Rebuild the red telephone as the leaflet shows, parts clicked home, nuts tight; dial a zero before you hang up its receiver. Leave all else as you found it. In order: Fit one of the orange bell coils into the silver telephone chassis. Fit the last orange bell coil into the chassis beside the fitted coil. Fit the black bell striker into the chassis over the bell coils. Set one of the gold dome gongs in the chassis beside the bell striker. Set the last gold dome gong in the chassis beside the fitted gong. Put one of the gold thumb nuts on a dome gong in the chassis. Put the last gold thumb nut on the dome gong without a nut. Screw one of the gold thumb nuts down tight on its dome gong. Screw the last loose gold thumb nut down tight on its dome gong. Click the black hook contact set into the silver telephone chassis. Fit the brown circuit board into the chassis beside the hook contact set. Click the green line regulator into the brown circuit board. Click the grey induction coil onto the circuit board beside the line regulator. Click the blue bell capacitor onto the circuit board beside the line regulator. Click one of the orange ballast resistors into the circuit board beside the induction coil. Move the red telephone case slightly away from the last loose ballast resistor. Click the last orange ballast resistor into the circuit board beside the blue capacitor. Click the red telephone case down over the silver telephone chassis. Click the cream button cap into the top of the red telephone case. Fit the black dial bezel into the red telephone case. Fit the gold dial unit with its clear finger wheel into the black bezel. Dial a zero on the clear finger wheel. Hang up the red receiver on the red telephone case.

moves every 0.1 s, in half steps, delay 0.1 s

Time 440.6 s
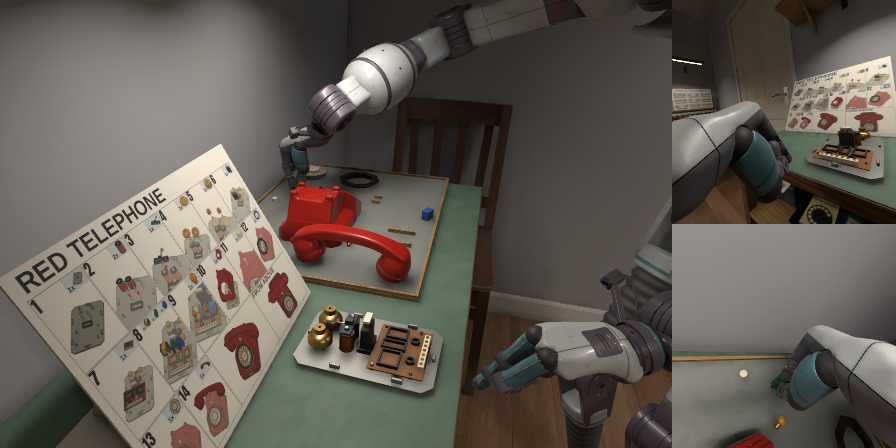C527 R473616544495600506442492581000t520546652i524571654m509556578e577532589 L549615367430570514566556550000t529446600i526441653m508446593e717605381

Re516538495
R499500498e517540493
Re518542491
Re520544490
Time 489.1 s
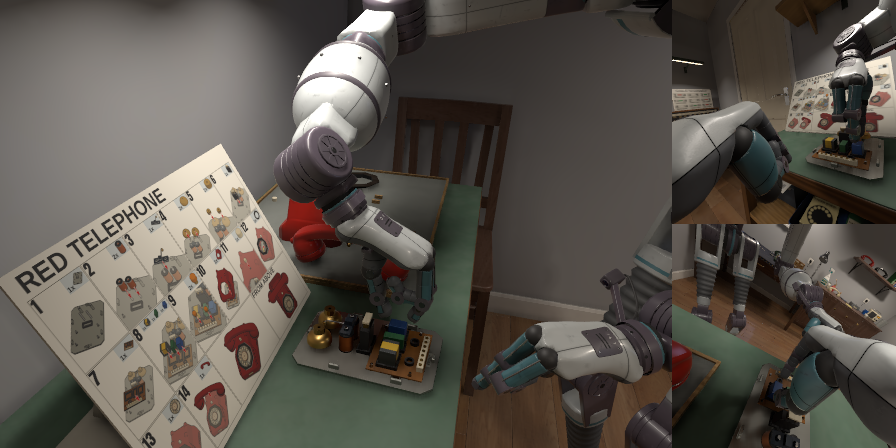C527 R523609399506600499593494463009t521537653i524578655m508554593e527515503 L549615367430570514566556550000t529446600i526441653m508446593e717605381

R500510500t500504500i500495500
R500514500t500504500i501495500
R500518500t500504500i501495500
R500518500t500504500i501495500
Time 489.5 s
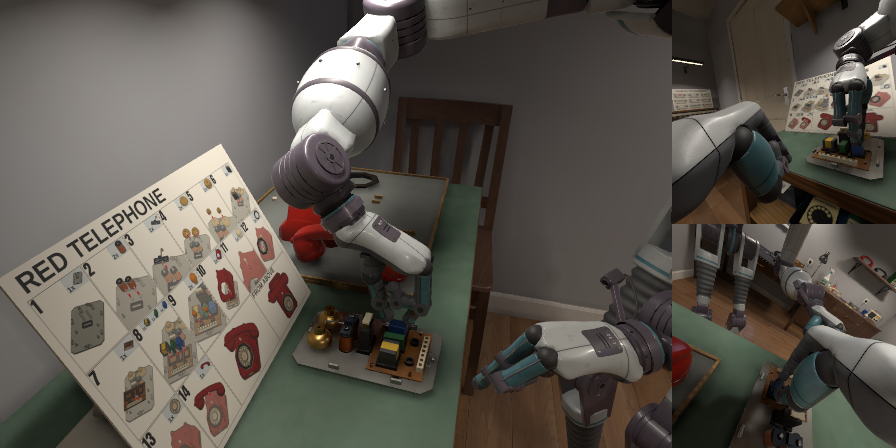C527 R522611399506600498593494463001t521542653i524573655m508554593e527517502 L549615367430570514566556550000t529446600i526441653m508446593e717605381

R500520500t500504500i500495500
R500528500500500500500t500504500i501494500
R500532500t500505500i501493500
R498534501t500507499
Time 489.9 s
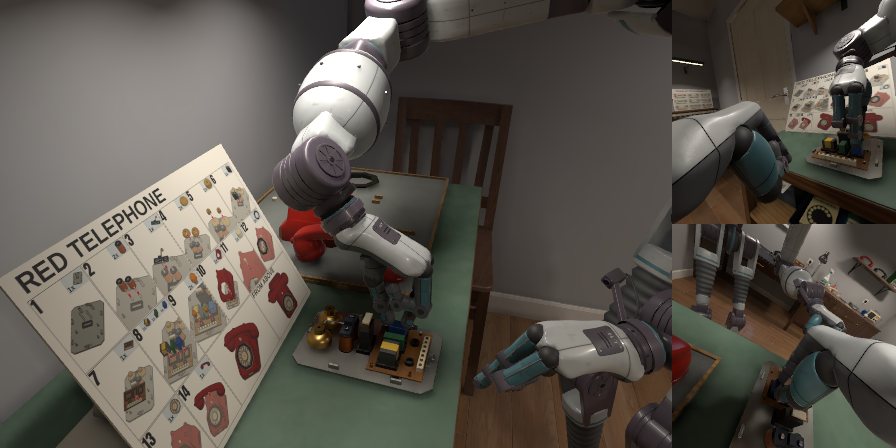C527 R523612399506600498592494463000t521542654i525570656m508554593e528518502 L549615368430570514566556550000t529446600i526441653m508446593e717605382

Rt500507499
Rt500507499
hold
R500530500t500505499i500499498
R500516500t500502499i499506499e499500498
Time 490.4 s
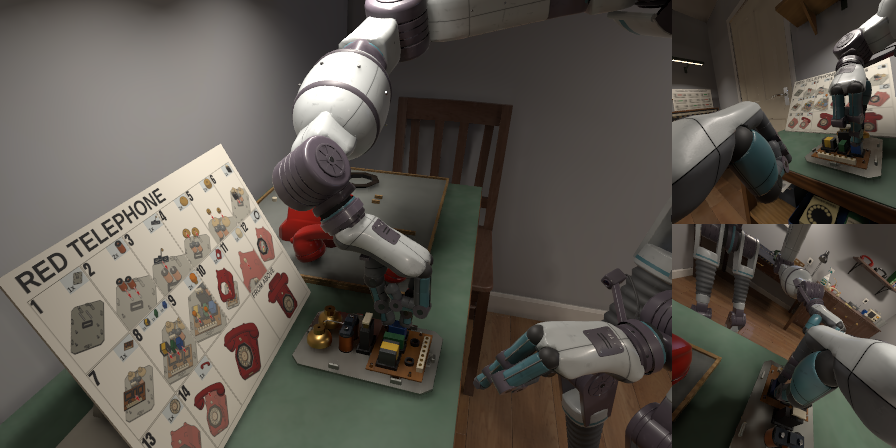C527 R522612399506600498592494462000t522544654i525569656m508554593e527518502 L549615368430570514566556550000t529446600i526441653m508446593e717605382

R500500500t500498499i499507497e498492501
R502482499i499506496e499486506
R502468499t500498499i499504498e498482507
R500474500i500500501e498486504
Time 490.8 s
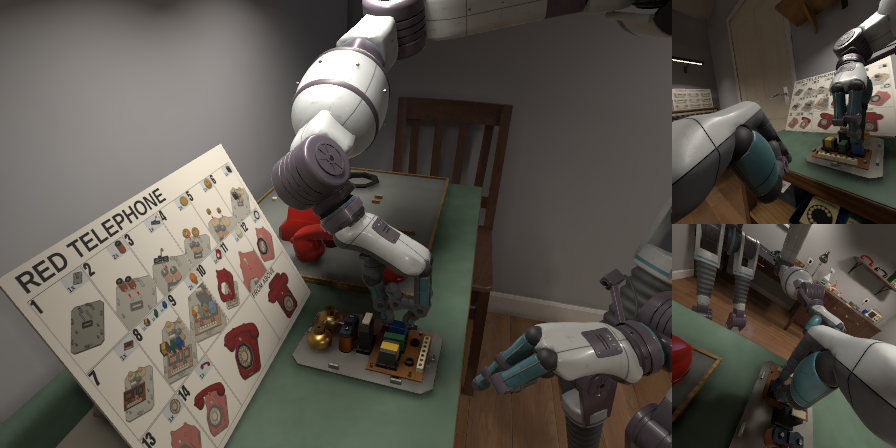C527 R522609399506600499593494463003t521542653i524576653m508555593e527515503 L548615367430570514566556550000t529446600i526441653m508446593e717605381

R501492502t500499500
Ri500498502
hold
hold
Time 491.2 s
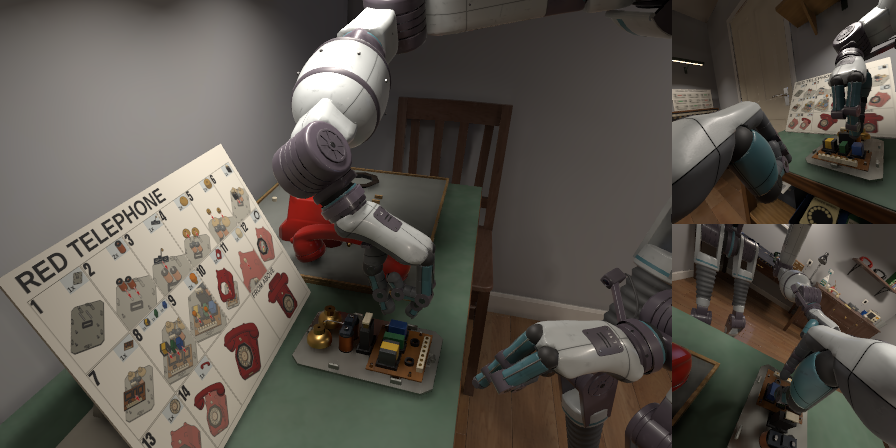C527 R522607399506600498593494463004t521541653i524576655m508555593e527515503 L549615367430570514566556550000t529446600i526441653m508446593e717605381

hold
hold
R503502500
hold
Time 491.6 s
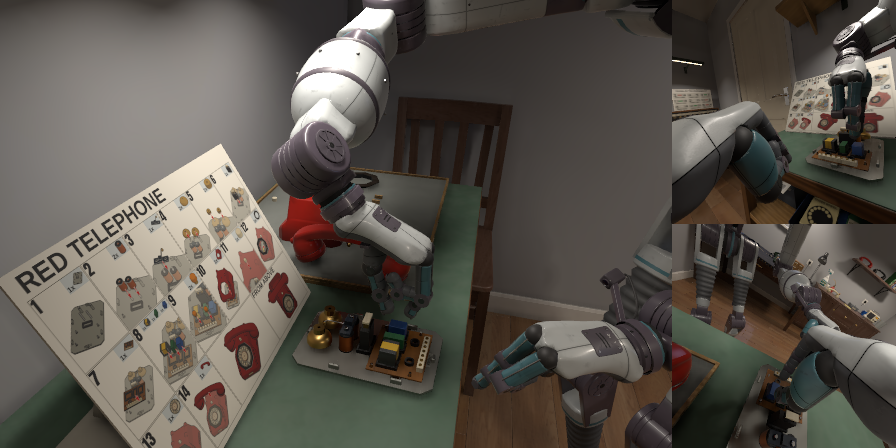C527 R522607399506600498593494463004t521541653i524575655m508555593e527515503 L549615367430570514566556550000t529446600i526441653m508446593e717605381

hold
hold
Rt500499501i500502501
R500502500t499488503i498516503
Rt500468503i498535502
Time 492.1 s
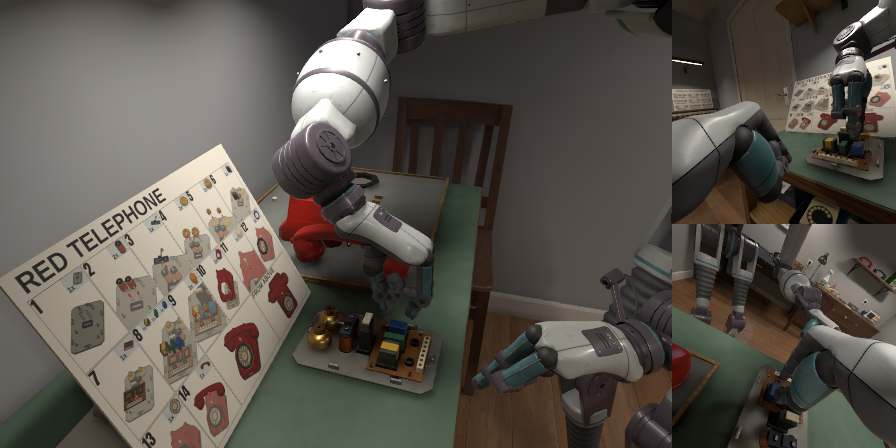C527 R523607399506600498593494463009t521538654i523580657m508555593e527515503 L549615367430570514566556550000t529446600i526441653m508446593e717605381

Rt500455499i498546497
Rt501458496i500538495
Ri500521495
hold
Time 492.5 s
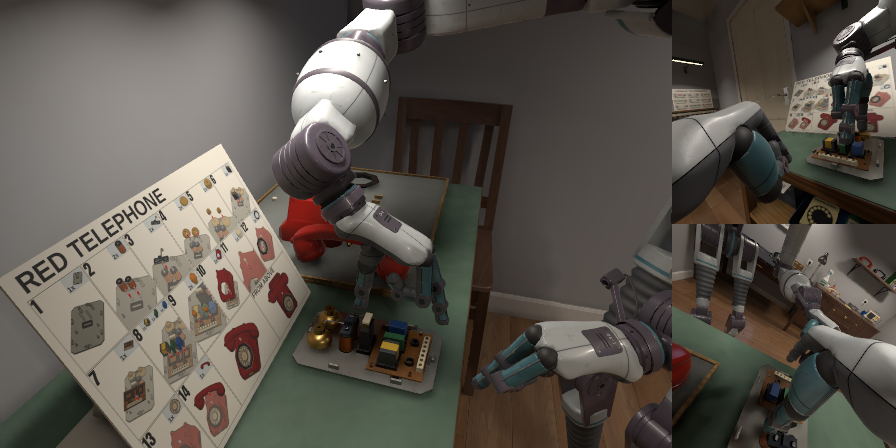C527 R523607399506600498593494463081t521490653i522628653m508555593e527515503 L549615367430570514566556550000t529446600i526441653m508446593e717605381

Rt500496499
hold
hold
Re504514505
Re508538511
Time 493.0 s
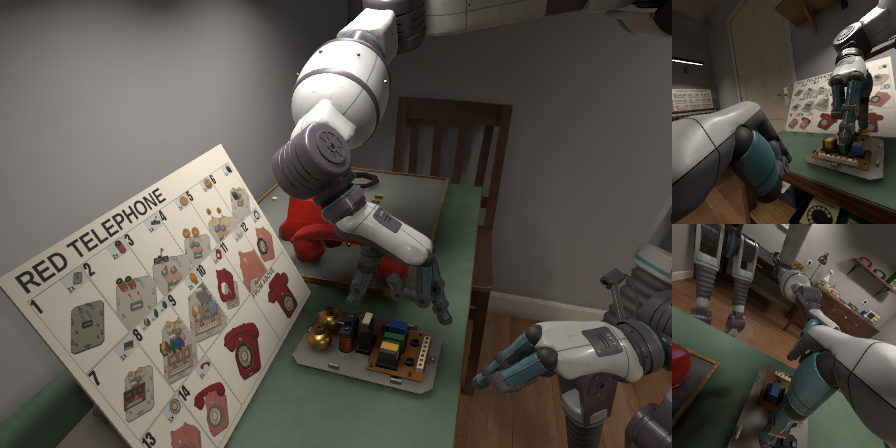C527 R523607399506600498593494463084t521486652i522626654m508555593e527516503 L549615367430570514566556550000t529446600i526441653m508446593e717605381

Re513558515
Re518564514
Re520562510
R500500497e522562506
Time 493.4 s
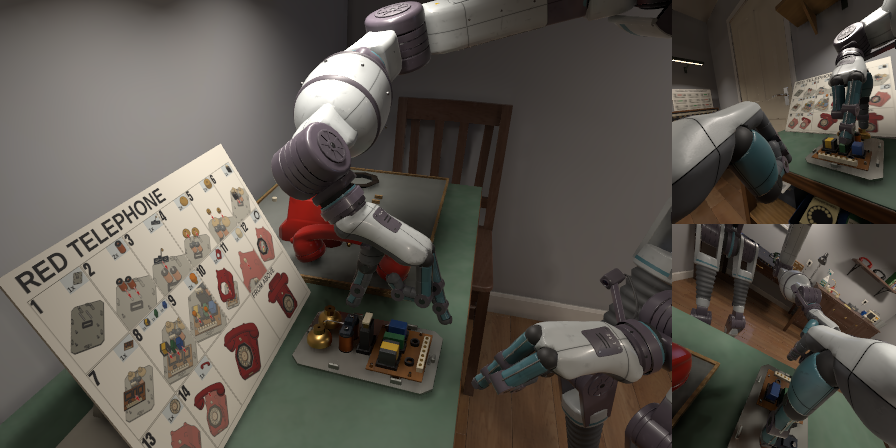C527 R522607399506600498593494463084t521486652i522626654m508555593e530528506 L548615367430570514566556550000t529446600i526441653m508446593e717605381

Re522564503
Re526564501
Re526564498
Re528562494
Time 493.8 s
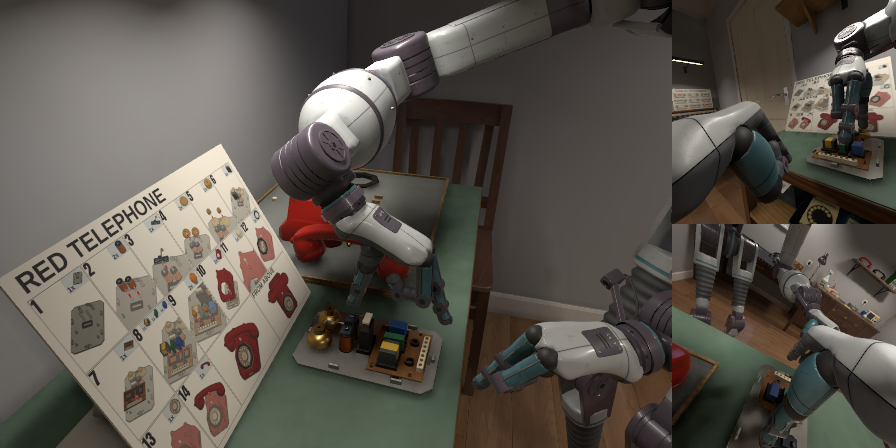C527 R522607399506600498592494462084t521486652i522626654m508555593e536542507 L548615367430570514566556550000t529446600i526441653m508446593e717605381

Re530562490
Re532560486
R502500499e534560482
Re535558480
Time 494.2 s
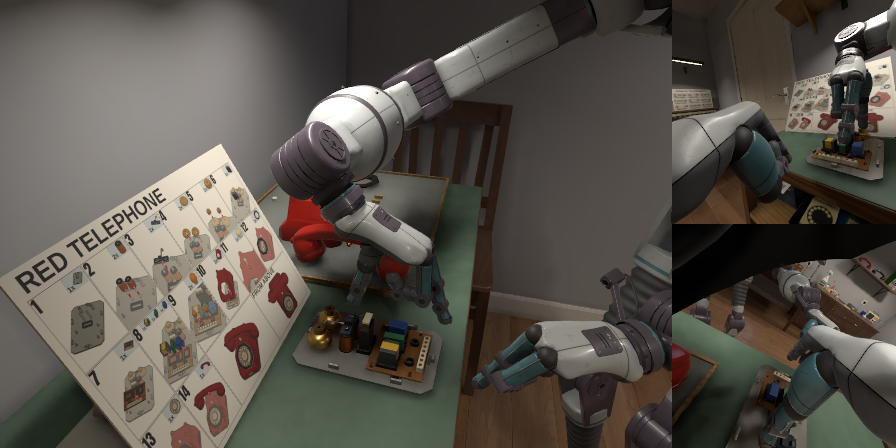C527 R523607399507600498592493462084t521486652i522626654m508555593e543556504 L549615367430570514566556550000t529446600i526441653m508446593e717605381

Re537556476
Re537552473
Re525534479
hold
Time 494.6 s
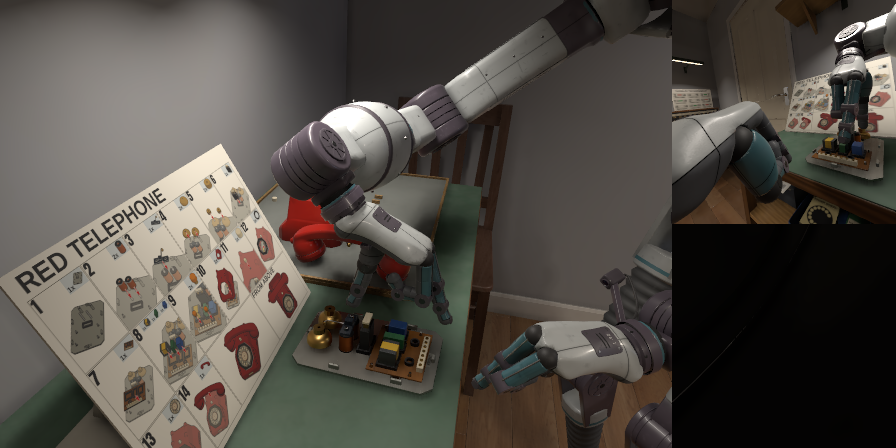C527 R523607399507600498592493462084t521486652i522626654m508555593e550566499 L549615367430570514566556550000t529446600i526441653m508446593e717605381

hold
hold
R498484504t500503501i500498501
R495466511t500506502i500495501e483476520
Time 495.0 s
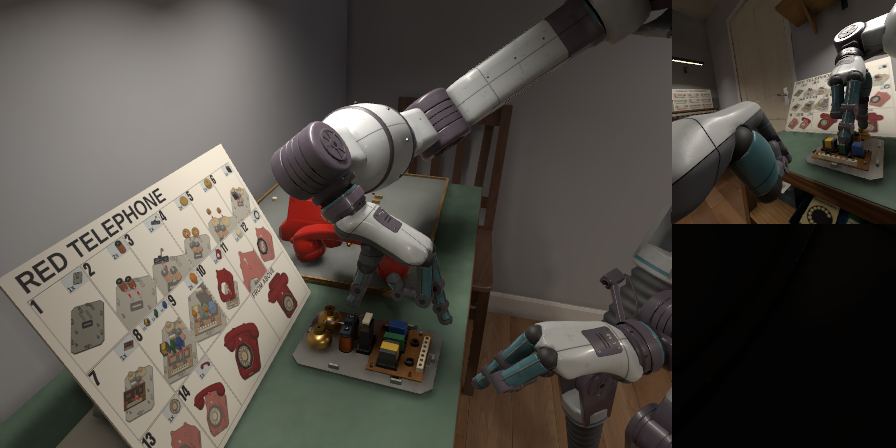C527 R523606399506600499592494462083t521486652i522625654m508555593e549566499 L549615367430570514566556550000t529446600i526441653m508446593e717605381

R488450538500504500500t500509501i500492500e475462551
R481446569502514499500t500511501i500490500e484470576
R472456597503532498500t500511500i500490500e504486604
R468472612505548496500t500510500i500490500
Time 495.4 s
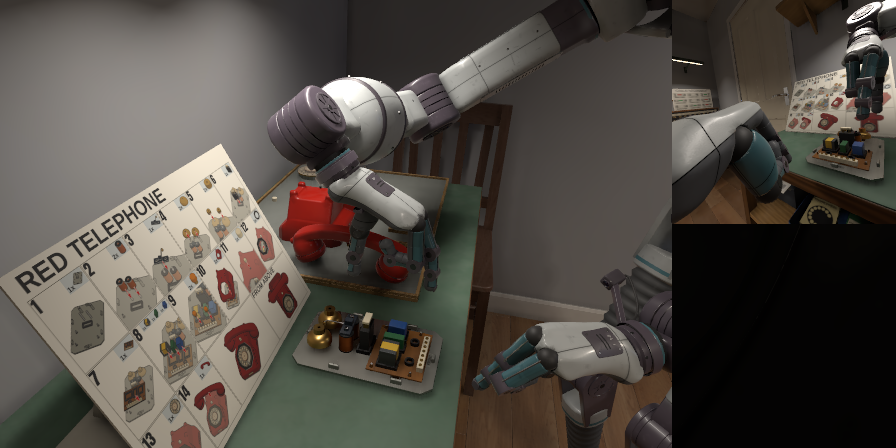C527 R519596412506600499587495452064t522499654i522613655m508555593e547560515 L549615367430570514566556550000t529446600i526441653m508446593e717605381

R466484616505560496500t500510500i500489498
R468494612506566495500t500510499i500490492
R469500610505568494500t500510495i501490487
R469500607505568494500t501510489i502491484
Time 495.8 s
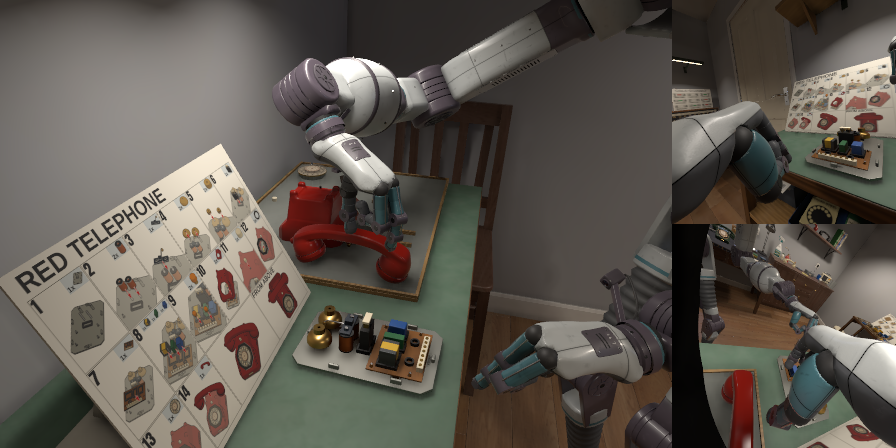C527 R512593437509600500555495417044t522512652i522598647m508555593e556559543 L549615367430570514566556550000t529446600i526441653m508446593e717605381

R468502608504568492500t502510484i502491488
R469500610502568493500t502507486i502491493
R469502610502570493500t501507490i501490498e565464616
R469500610502570493500t501508495i501495500
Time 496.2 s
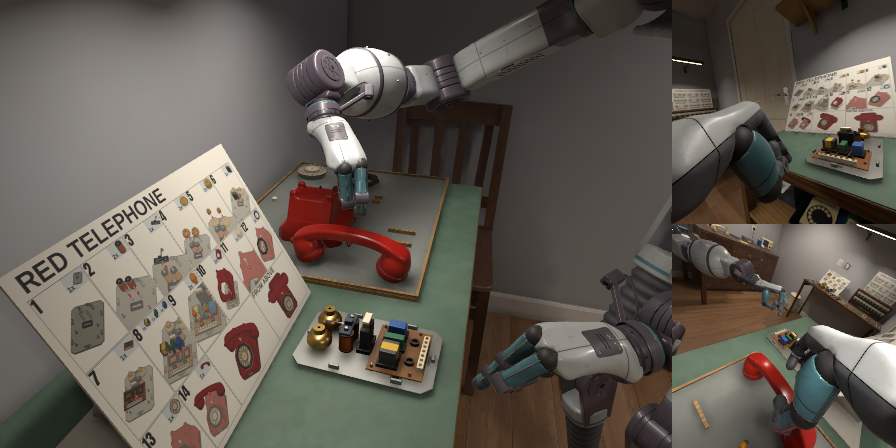C527 R505593460514599497506496400027t524523635i525587635m508555593e569554568 L549615367430570514566556550000t529446600i526441653m508446593e717605381

R469500610500568493500t500510498i501495500
R470500608498568491500t500508499i500497500
R470502611497568492500t500506500i500497500
R470502611498568494500t500501500
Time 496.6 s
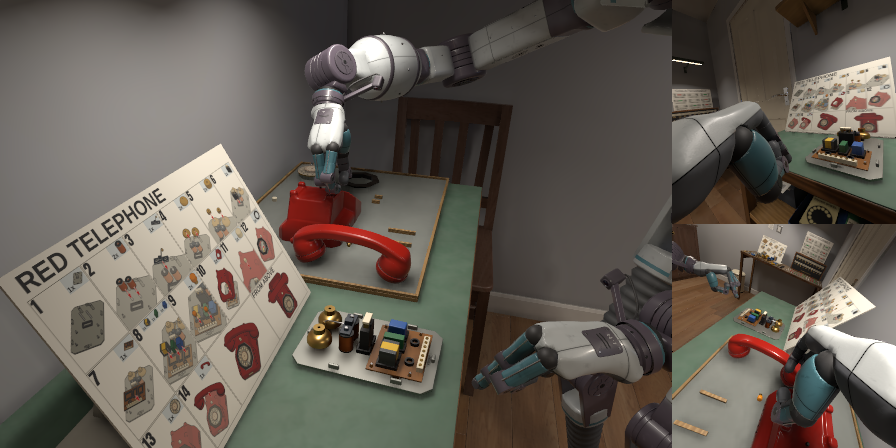C527 R498593484517598488455497411014t524533633i526582635m508554593e584542588 L549615367430570514566556550000t529446600i526441653m508446593e717605381

R470504611498568494500t500501500
R472504610495570494500
R472504610494570495500t500500499i500497499m500500499
R472504610495568496500t500501500i500499500m501500500
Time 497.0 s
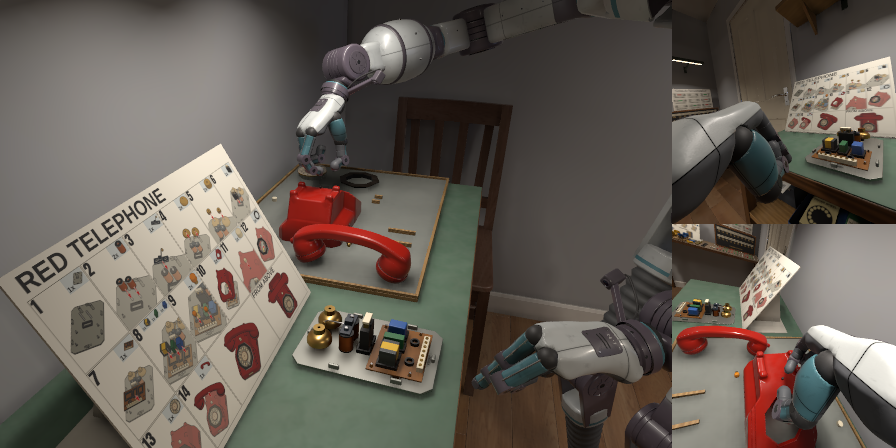C527 R492594507513597477417498445013t524534633i526581635m508554593e595522603 L549615367430570514566556550000t529446600i526441653m508446593e717605381

R474512603495562496500i500499500m501500500
R477518597496556498500i500501500m500500501
R476534592496548498500t500501500
R476556592497538500500
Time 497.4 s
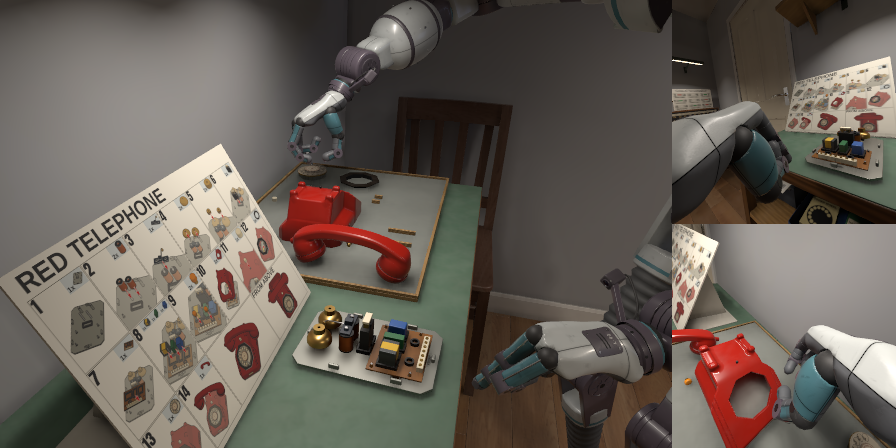C527 R486597528503595469401498483012t524535633i526580635m509554593e596499608 L549615367430570514566556550000t529446600i526441653m508446593e717605381

R482572580497526500500
R487572554500514500500
R493562528
R497546510
